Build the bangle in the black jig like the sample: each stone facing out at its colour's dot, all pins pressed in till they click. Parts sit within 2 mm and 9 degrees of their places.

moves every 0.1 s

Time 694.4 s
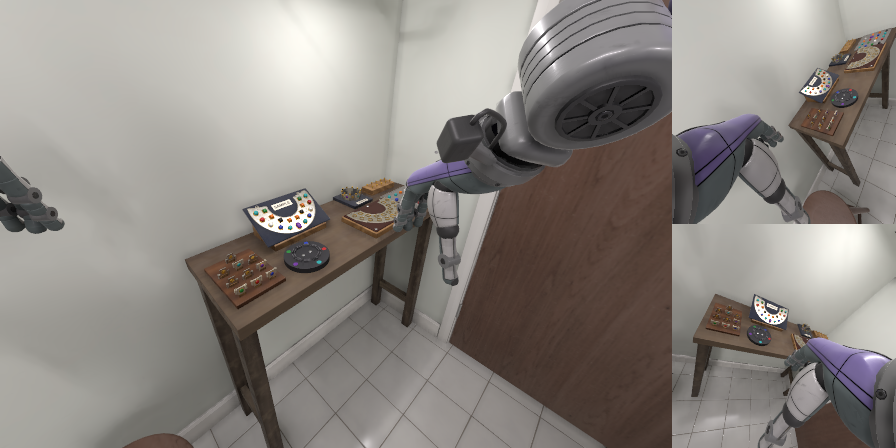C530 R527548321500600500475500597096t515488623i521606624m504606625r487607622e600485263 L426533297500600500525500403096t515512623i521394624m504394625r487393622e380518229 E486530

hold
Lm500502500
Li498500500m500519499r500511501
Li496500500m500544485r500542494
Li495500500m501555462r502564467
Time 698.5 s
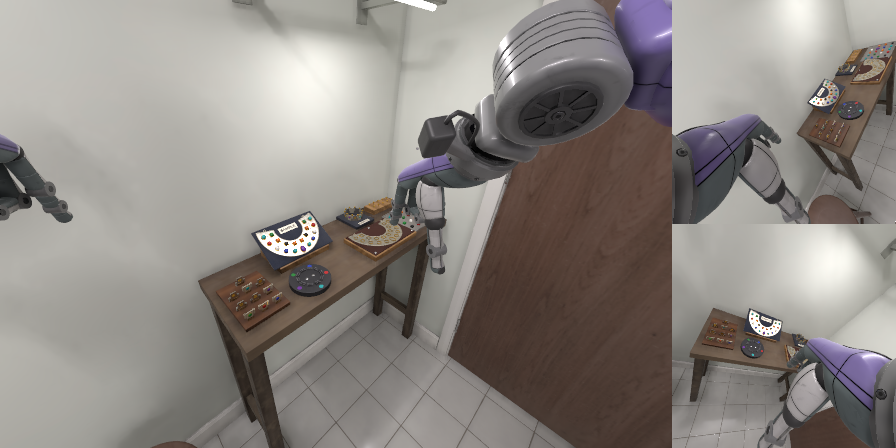C530 R526548327500600500475500597072t515488623i516605624m506544575r490540566e595483265 L425533303500600500525500403072t515512623i516394624m506456574r490460566e382532245 E486530

B524478522
B528474526
B531471529
B535467533
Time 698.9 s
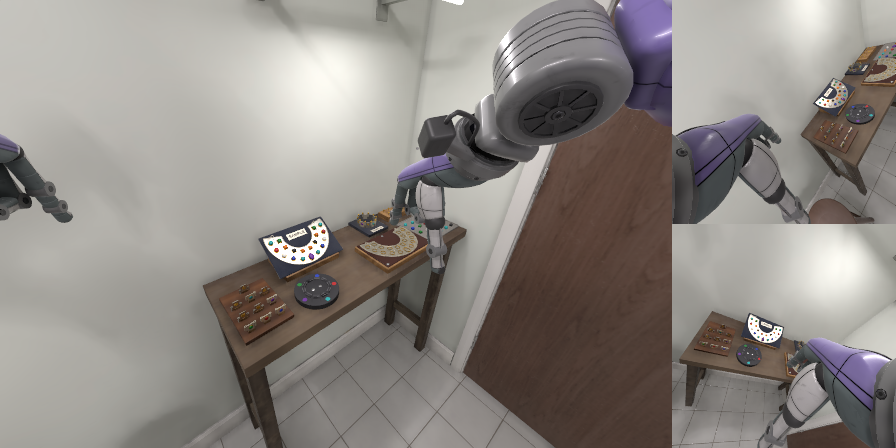C530 R526548327500600500475500597072t515488623i516605624m506544575r490540566e595483263 L425533303500600500525500403072t515512623i516394624m506456574r490460566e382532245 E486530

B538465535
B540464537
B542462539
B542462539
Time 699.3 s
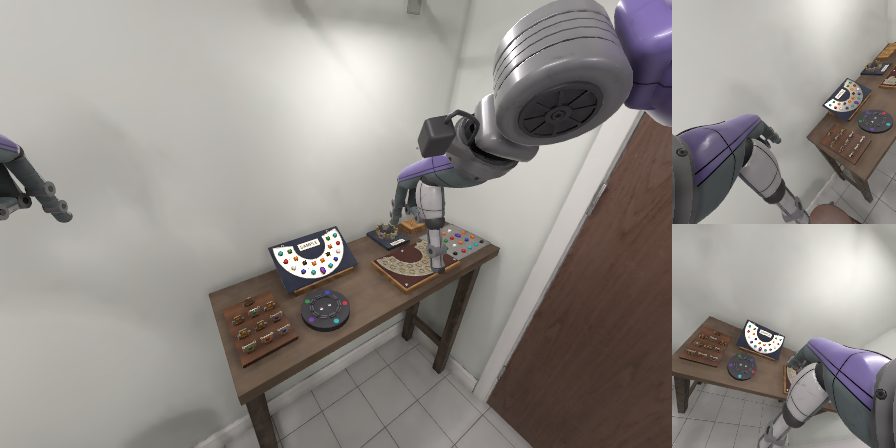C530 R526548327500600500475500597072t515488623i516605624m506544575r490540566e595482262 L425533303500600500525500403072t515512623i516394624m506456574r490460566e382532244 E486530

B543461539
B543461539
B542461539
B541463538
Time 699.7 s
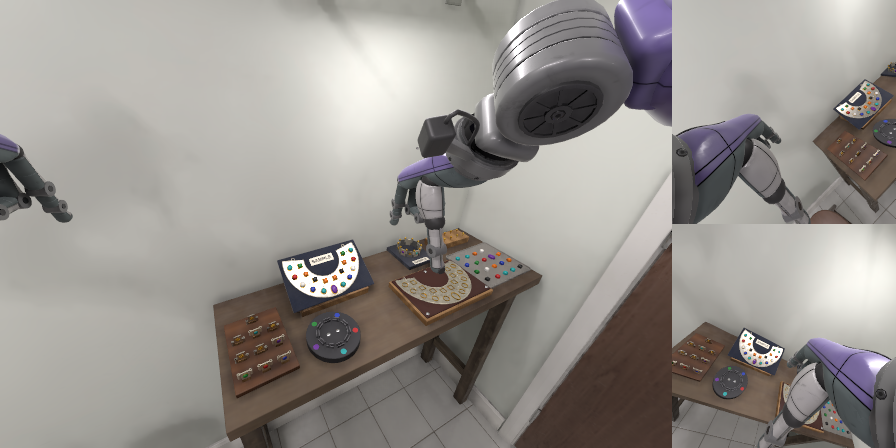C530 R526548327500600500475500597072t515488623i516605624m506544575r490540566e595482262 L425533303500600500525500403072t515512623i516394624m506456574r490460566e382532244 E486530

B538466535
B535468533
B532470530
B529473528
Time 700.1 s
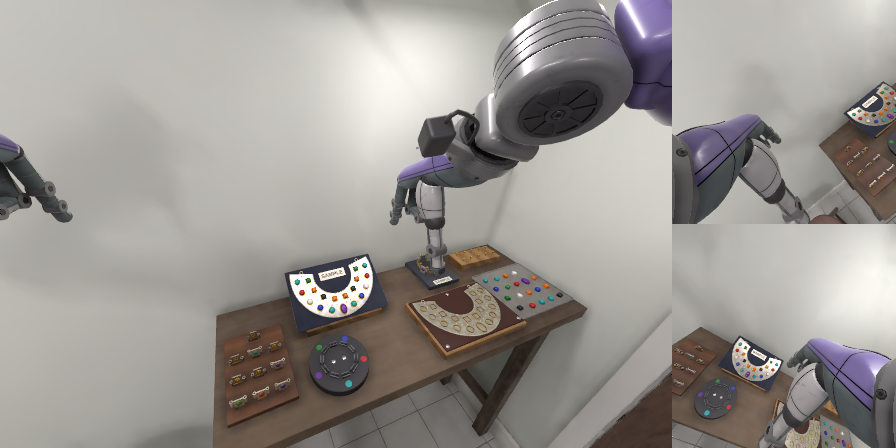C530 R526548327500600500475500597072t515488623i516605624m506544575r490540566e595483263 L425533303500600500525500403072t515512623i516394624m506456574r490460566e382532244 E486530

B525476524
B521481519
B517484516
L499500499 B512489511
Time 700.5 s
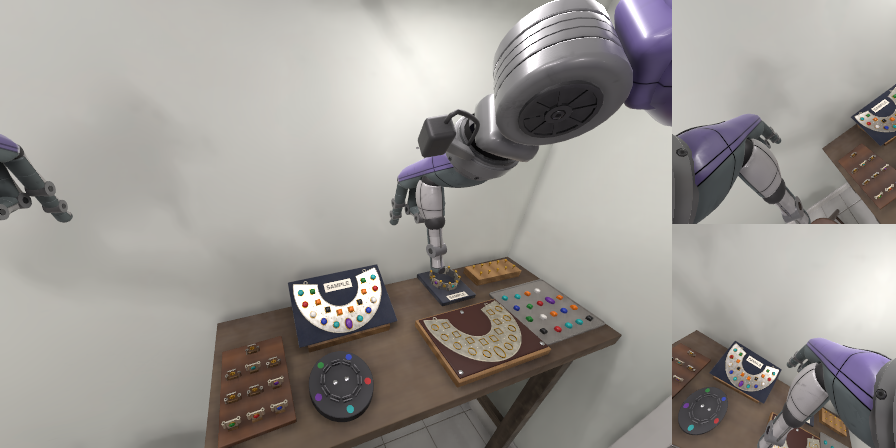C530 R526548327500600500475500597072t515488623i516605624m506544575r490540566e595482264 L425533303500600500525500403072t515512623i516394624m506456574r490460566e382532244 E486530

B506494506
hold
hold
hold
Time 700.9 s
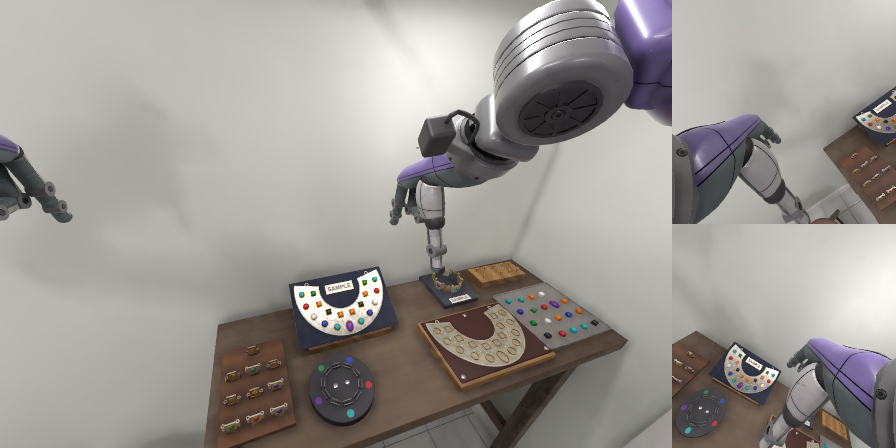C530 R526548327500600500475500597072t515488623i516605624m506544575r490540566e596483266 L425533303500600500525500403072t515512623i516394624m506456574r490460566e383532245 E486530

hold
hold
E495505
E477526
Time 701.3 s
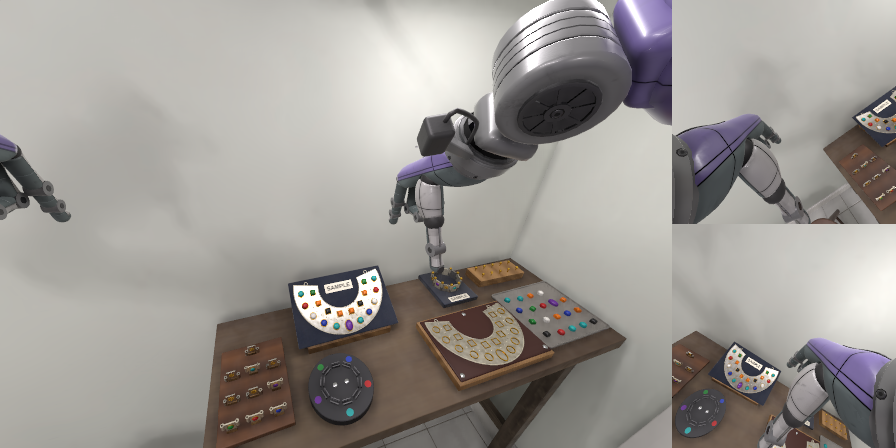C530 R525548327500600500474500597072t515488623i516605624m506544575r490540566e595482267 L424533302500600500526500403072t515512623i516394624m506456574r490460566e383532244 E485530

E452554
E431578
E427583
E445563
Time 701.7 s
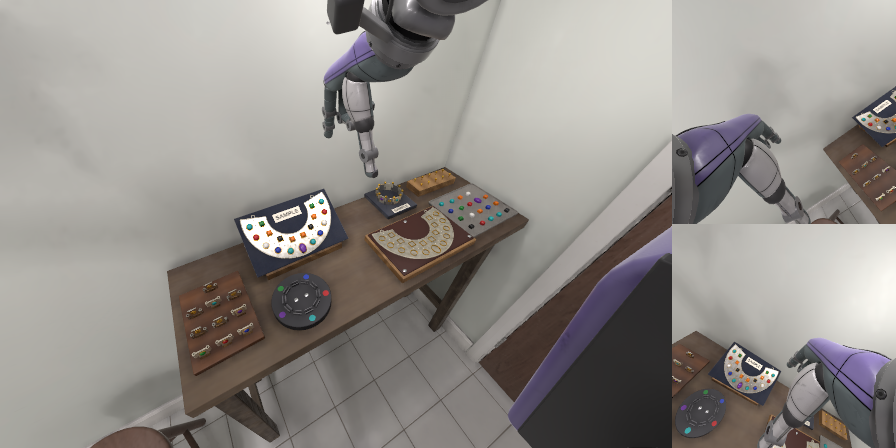C547 R499542334500600500450500587072t515488623i516605624m506544575r490540566e583477293 L408527283500600500549500413072t515512623i516394624m506456574r490460566e383526217 E470547

hold
hold
hold
hold
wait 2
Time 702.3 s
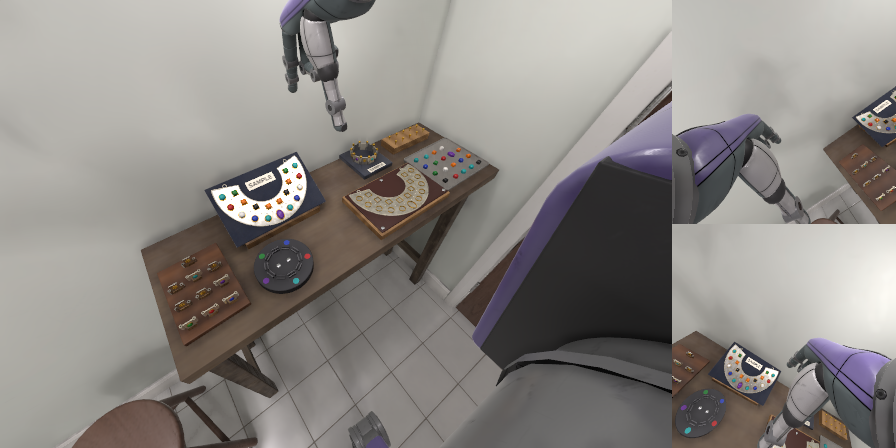C552 R491541334500600500444500583072t515488623i516605624m506544575r490540566e578475300 L404526278500600500556500417072t515512623i516394624m506456574r490460566e384525209 E466552

R501500501t500501500i500499500
R502500502t500506502i500494502
Rt500511501i500489501
Rt500514500i499485498
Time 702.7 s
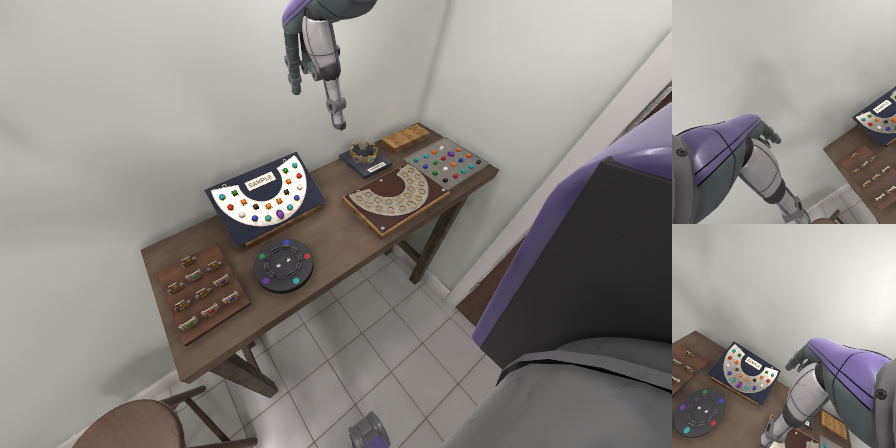C552 R492541335500600500444500583059t515496625i516596626m506544575r490540566e578475300 L404526278500600500556500417072t515512623i516394624m506456574r490460566e384525209 E466552

Rt500512498i500488496
Rt500509493i500490489
Rt500510487i501489484
Rt501510485i501489487
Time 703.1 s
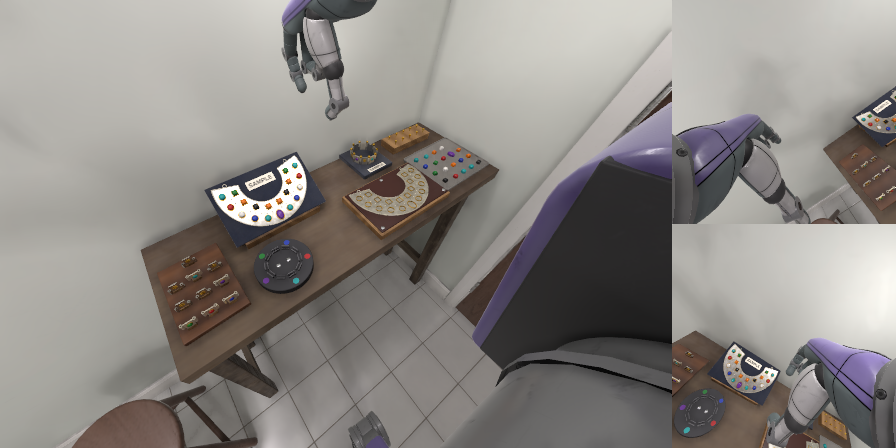C552 R492541335500600500444500583035t516511615i516579611m506544575r490540566e578475300 L404526278500600500556500417072t515512623i516394624m506456574r490460566e384525209 E466552

Rt501510488i501490493
R501500501500501501500t501512494i501490499
R503499502499502502500t500510498i501488500
R507497505499505504500t501511499i501489500
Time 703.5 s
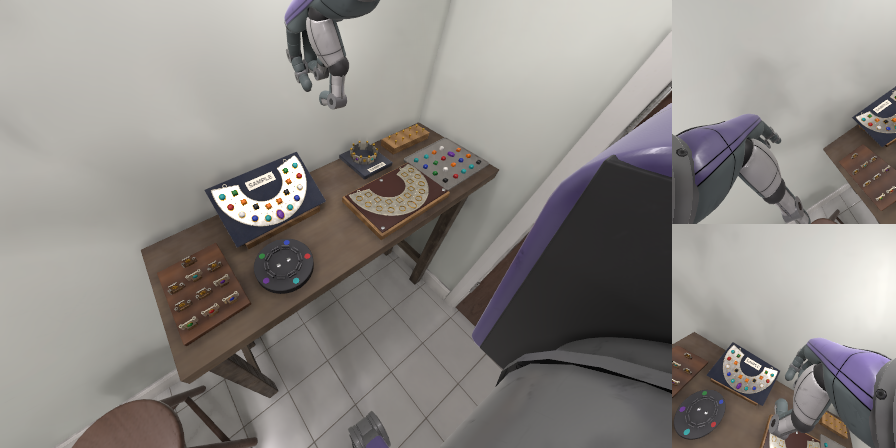C552 R493541335498600499446500584016t517524607i517566608m506544575r490540566e579476300 L404526278500600500556500417072t515512623i516394624m506456574r490460566e384525209 E466552

R510496508498508507500i501495500e514507495
R512495510498510510500t501505500i501496500e519509493
R515494511497512513500t500505500i500498500e523514493
R516494512495514515500t500500499i501493497m500500499r500500499e526519493
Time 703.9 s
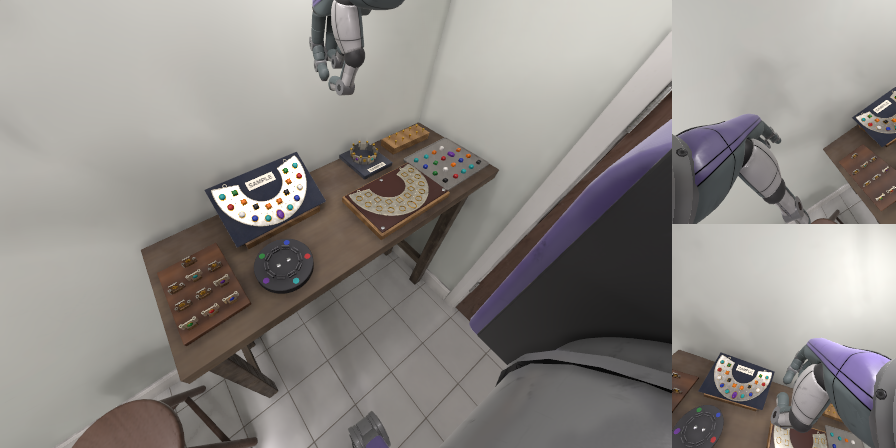C552 R497539339483598497459496591006t517531606i518561608m506544574r490540566e587480298 L404526278500600500556500417072t515512623i516394624m506456574r490460566e384525209 E466552

R517496513494515517500t500498500i500499500m500500499r501500500e528524494
R516498513492516519500t500501500m500499500r500500501e528529495
R513499510491515521500t501508497i501495497m500500499r500500499e527533496
R509502509489515524500t500501500i500501500m500500501r499500500e526540498
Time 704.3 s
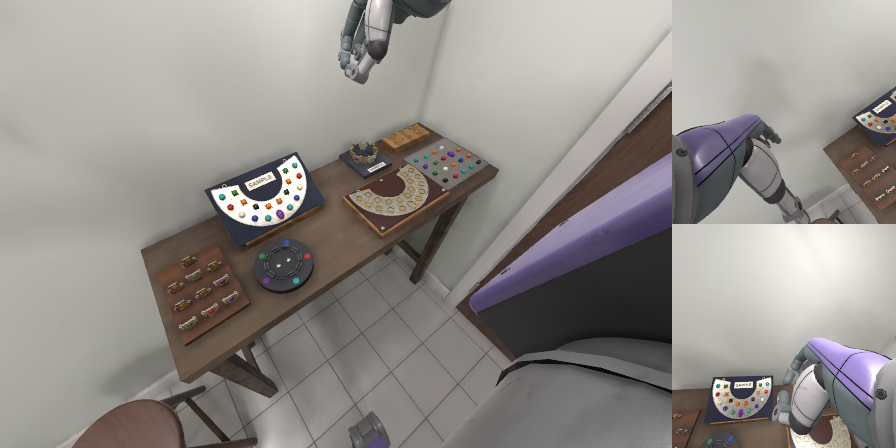C552 R502537344454589492481499598001t518535605i519557606m506543573r490540566e598492296 L404526278500600500556500417072t515512623i516394624m506456574r490460566e384525209 E466552

R504505507488514525500t500500501e521545502
R500514507487512522500m500500501r500500501e515551508
R497527508487509515500e509558515
R494541508489505506500e497559522
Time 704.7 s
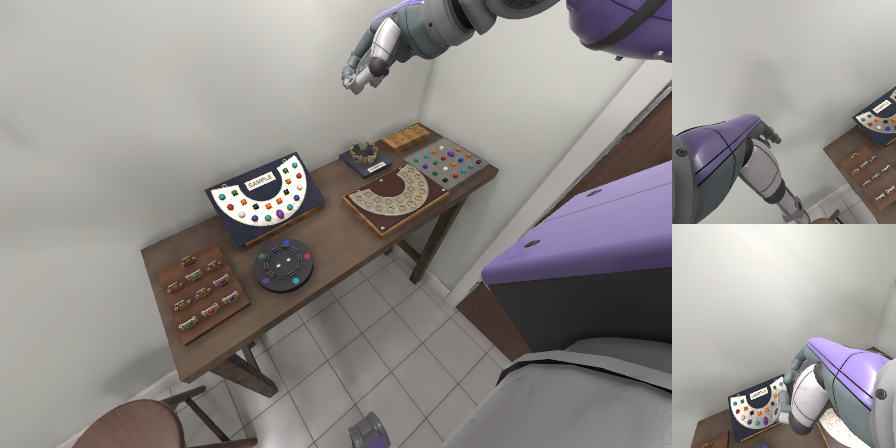C552 R501544347431571487495514599004t518533607i518560608m506543574r490540566e605513299 L404526278500600500556500417072t515512623i516394624m506456574r490460566e384525209 E466552

R489552506491501498500e490561525
R482559501493497493500e480560528
R475558495495495491500e472556527
R466553487497492489500e463551528
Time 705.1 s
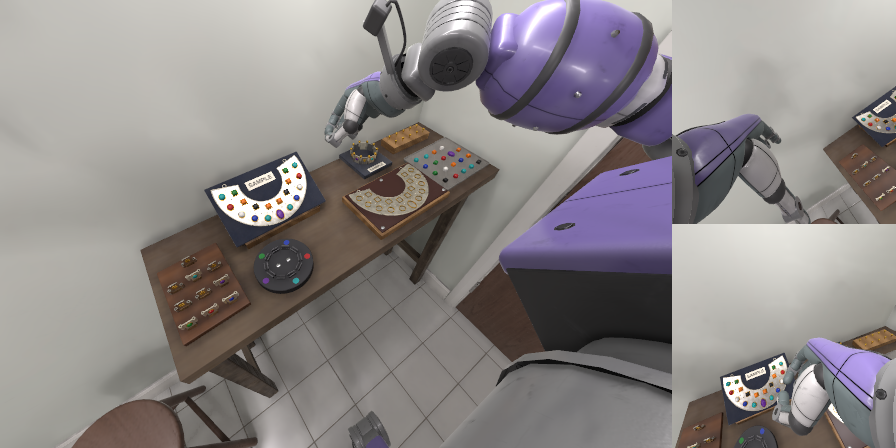C552 R493567346439575477492524597004t518533607i518560608m506543574r490540566e598536309 L404526278500600500556500417072t515512623i516394624m506456574r490460566e384525209 E466552

R460552481498491488500e456547527
R456545477500489488500e450540525
R452540472502487487500e445535524
R453531469505487487500e443527520
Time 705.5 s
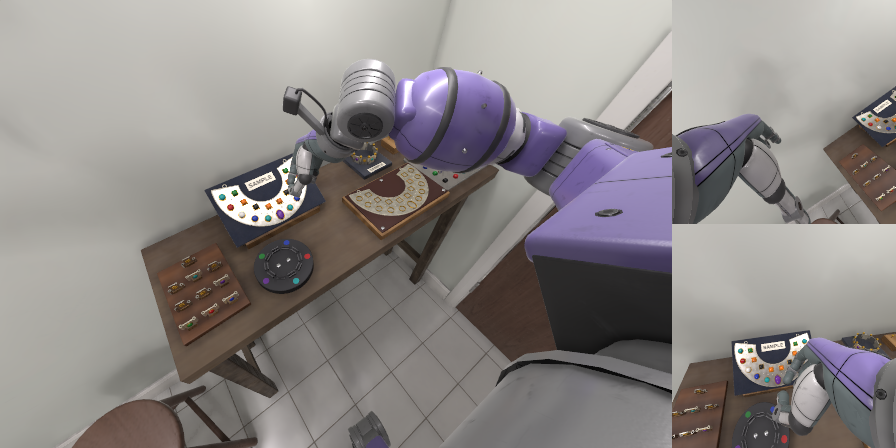C552 R476586336457585468480525595004t518533607i518560608m506543574r490540566e578554320 L404526278500600500556500417072t515512623i516394624m506456574r490460566e384525209 E466552

R454525466508486487500e441521517
R456519466510486488500e440515514
R460514468511487489500e443509510
R463509468513487490500e444504507
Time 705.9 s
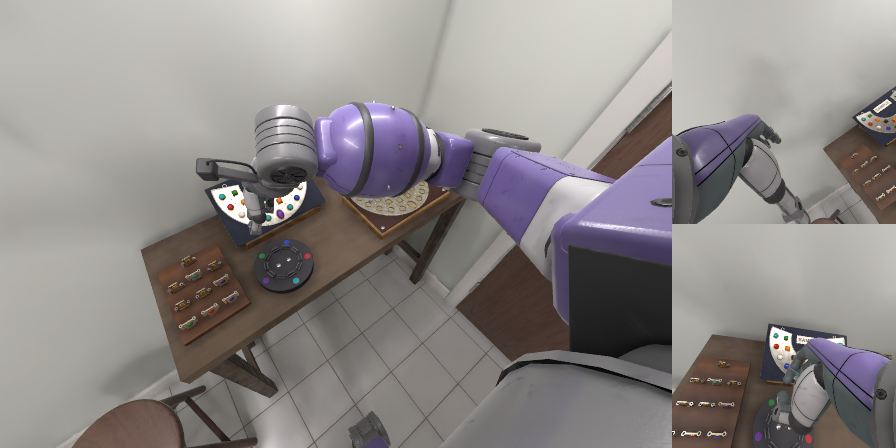C552 R459593323478594475466516593004t518533607i518560608m506543574r490540566e554560325 L404526278500600500556500417072t515512623i516394624m506456574r490460566e384525209 E466552

R467505470514488491500e448500504
R472503473514489492500e452498502
R476500477513490493500e458496500
R480498479512491495500e463495498
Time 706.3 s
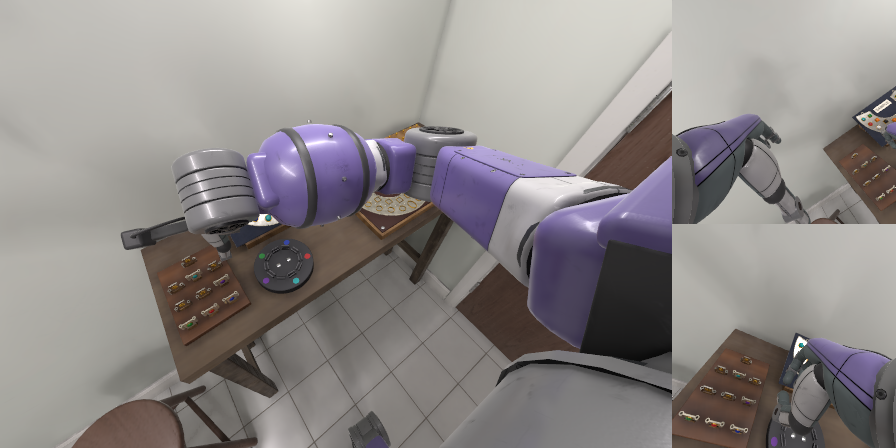C552 R448594313491599492453503588004t518533607i518560608m506543574r490540566e534560326 L404526278500600500556500417072t515512623i516394624m506456574r490460566e384525209 E466552

R483497482511493496500e469495497
R487498486510495497500e475495497
R491498490508496498500
R494498493505497498500
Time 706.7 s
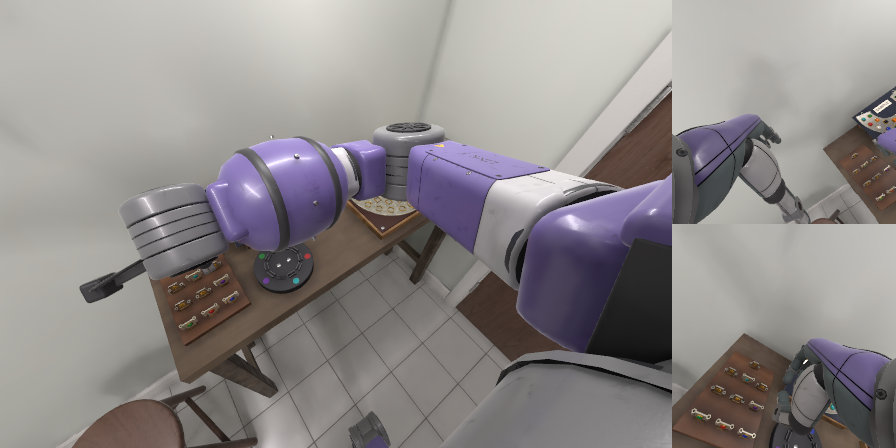C552 R444594308495600505447494584004t518533607i518560608m506543574r490540566e523558325 L404526278500600500556500417072t515512623i516394624m506456574r490460566e384525209 E466552

R497498496502498499500
hold
hold
R497506504 L498510497500502500500t500499500i500501500e499502487
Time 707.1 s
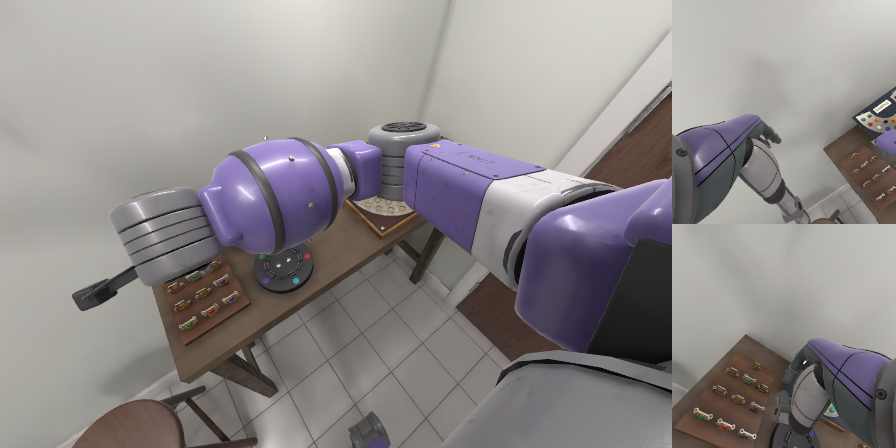C552 R443593307496600505446493584004t518533607i518560608m506543574r490540566e522557325 L404526278500600500556500417072t515512623i516395624m506456574r490460566e384525209 E466552

R493514510 L494522493500504500500t500494502i500506502e498506471
R487524518 L490539488500507500500t500489501i500511501e499515455
R483531523501500500500 L486552485500510500500t500486500i500515498
R483533524 L485559483500511500500t500488498i500512496
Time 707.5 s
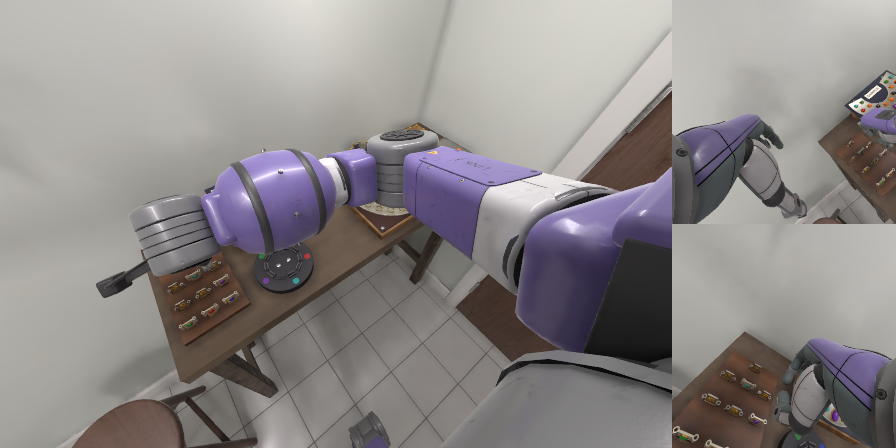C552 R438603315497600506446493584004t518533607i518560608m506543574r490540566e522560324 L400543273500600500546500411051t515499624i516410624m506456574r490460566e384530193 E466552

R487531520 L484562482500511500500t500491493i500510489
R492523513500500501500 L485563481500512500500t500490487i500511484
R496514506e500503499 L484563481500512500500t501490485i501511487
R499507502 L484563482501512499500t501490488i501510493
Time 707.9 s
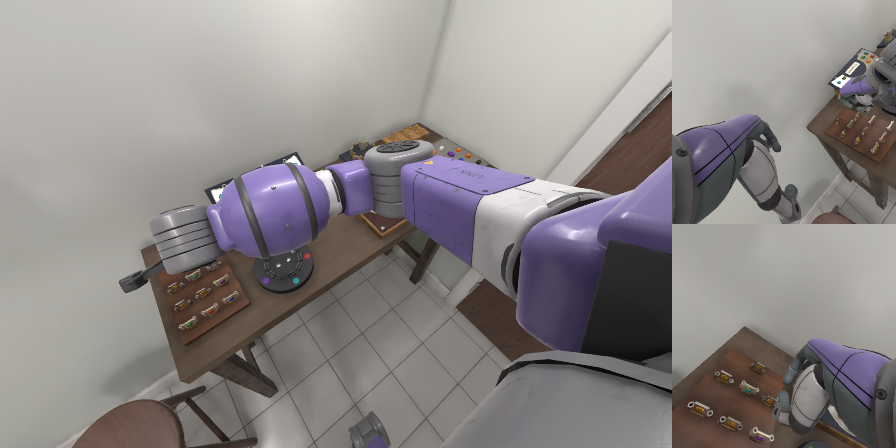C552 R435612319496600506446493584004t518533607i518560608m506543574r490540566e522563322 L394569265500600499531499405031t516486610i516424608m506456574r490460566e390531170 E466552

L484563482501512499500t501488494i501510499
L485558483501511500500t500490498i501512500
L487551485500509500500t501489499i501511500
L491534490500506500500i501505500
